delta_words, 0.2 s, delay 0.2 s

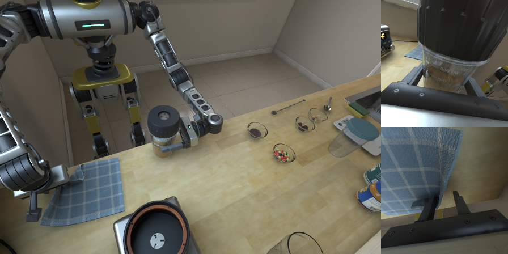R -342 608 261, -15 95 27, -88 -1 -47, 42. L -38 549 433, -93 14 -34, -34 0 94, 86. Camera 633, 9 74 67, 99 -12 0

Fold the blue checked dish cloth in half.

R left 20 up 18 near 2 tipaway 2 tipleft 1 L up 1 tipaway 0 close 9
